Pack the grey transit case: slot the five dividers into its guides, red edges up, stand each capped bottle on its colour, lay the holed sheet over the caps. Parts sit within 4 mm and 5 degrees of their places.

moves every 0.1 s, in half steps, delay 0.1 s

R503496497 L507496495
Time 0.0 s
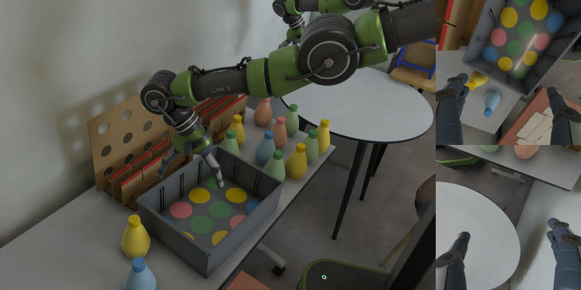C538 R591671621500600500403500522126t500425646i512574647m488574647e620580560 L498660426500600500597500478126t500575645i512426647m488426647e556565413

B501503498
B505512492
B510525484
B515537477
R497492486 B519546471
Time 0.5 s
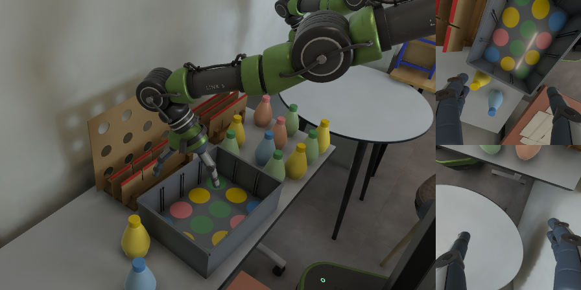C538 R593671618500600499403500525126t500425646i512574647m488574647e619580557 L494659427500600499597500474126t500575645i512426647m488426647e552565411

B522553467
B523557464
B524558463
B524557463
B522553465
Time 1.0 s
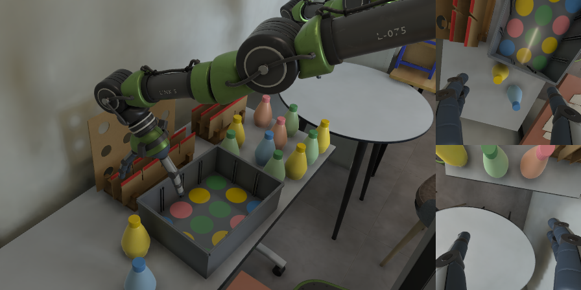C538 R596670599500600500407500538126t500425646i512574647m488574647e615580537 L472660422500600500593500462126t500575645i512426647m488426647e530565401

L507496500 B519546470
B516538476
B511528483
B506515490
hold
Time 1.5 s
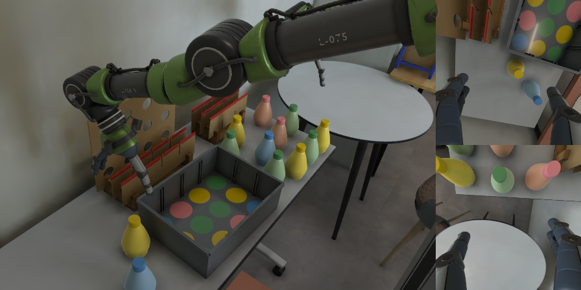C538 R597670587500600500411500546126t500425646i512574647m488574647e610580522 L457660422501600500589499454126t500575645i512426647m488426647e511564395

hold
hold
hold
hold
hold
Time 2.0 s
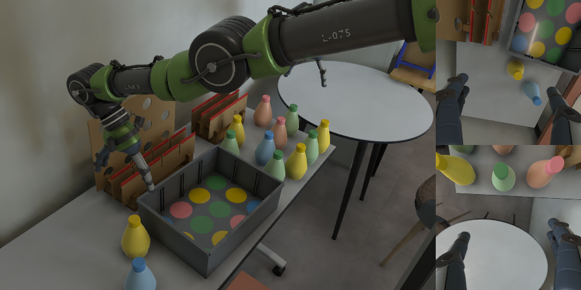C538 R598671588500600499411500546126t500425646i512574647m488574647e610580522 L459659424500600499589500454126t500575645i512426647m488426647e511564396

hold
hold
hold
hold
hold
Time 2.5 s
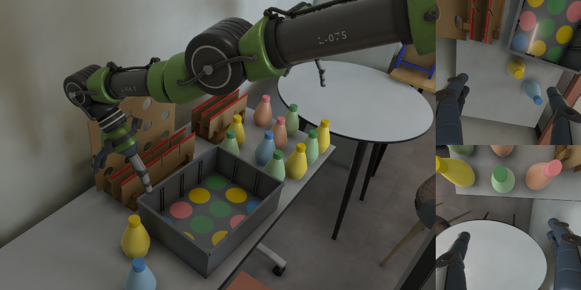C538 R597671588500600500411500546126t500425646i512574647m488574647e610580522 L458660423500600500589500454126t500575645i512426647m488426647e511564395

hold
hold
R492496499507492495500t500503500i500497500m500497500 L504498502504512502500t500497500i500504500m500504500
R482498503514480492500t500509500i500491500m500491500 L506500513505524504500t500488500i500512500m500512500
R466500507528466488500t500512500i500489500m500489500 L510500527507544507500t500488500i500512500m500512500
